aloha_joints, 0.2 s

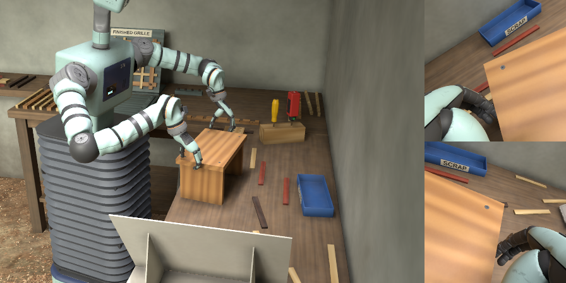R joints 50 53 -34 114 91 -113 115, 492 -186 163, -20 29 -93, 91 -29 -29, 55, tips 13 6 105, 17 75 105, 3 73 105. L joints 66 48 -52 110 95 -110 129, 489 102 163, -26 -32 -91, -88 -31 36, 54, tips 13 -5 105, 18 -70 106, 3 -73 105. Torso joints 240. Base. Camera 1100 -1521 893, -34 85 -41, 93 37 2
[1.150, 0.838, -0.906, 1.915, 1.663, -1.911, 2.244, 0.67, 0.013, -0.005, 0.105, 0.018, -0.070, 0.106, 0.003, -0.073, 0.105, 0.869, 0.931, -0.592, 1.995, 1.595, -1.969, 2.004, 0.68, 0.013, 0.006, 0.105, 0.017, 0.075, 0.105, 0.003, 0.073, 0.105, 0.240, 0.000, 0.000, 0.000]

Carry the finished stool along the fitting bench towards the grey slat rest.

[1.145, 0.825, -0.895, 1.918, 1.657, -1.890, 2.213, 0.49, 0.013, -0.005, 0.105, 0.025, -0.055, 0.105, 0.003, -0.073, 0.105, 0.864, 0.919, -0.585, 1.998, 1.596, -1.948, 1.972, 0.49, 0.013, 0.006, 0.105, 0.025, 0.061, 0.105, 0.004, 0.073, 0.105, 0.240, 0.002, -0.009, 0.002]
